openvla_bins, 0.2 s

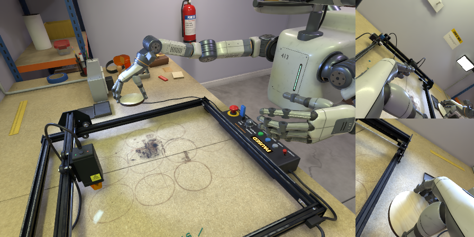R -187 -82 837, 4 90 44, -97 13 -20, 93, tips 15 -10 124, 21 97 125, 4 98 125, -12 94 122, -28 93 108. L 220 -31 460, -70 -32 64, 71 -39 58, 96, tips 15 12 123, 21 -106 124, 4 -106 125, -13 -107 122, -28 -104 102. Camera 480, -5 -83 -56

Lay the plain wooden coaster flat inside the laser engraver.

128 128 128 128 128 128 209 128 128 128 128 128 128 128 128 128 128 128 128 128 128 128 128 128 128 128 128 128 255 128 128 128 128 128 128 128 128 128 128 128 128 128 128 128
